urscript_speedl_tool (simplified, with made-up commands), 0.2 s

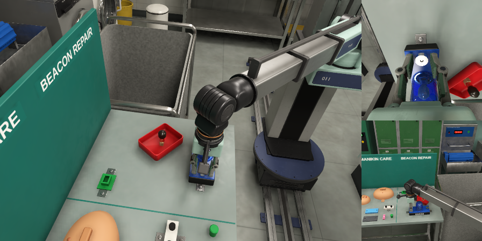R 96 600 459, 0 100 0, -99 0 16, 34. Camera 651, 4 68 74, 100 -6 0

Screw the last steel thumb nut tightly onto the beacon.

speedl(in_tool([0.000, 0.000, 0.000, 0.00, 0.00, 0.00]), a=5)
rq_move(153)
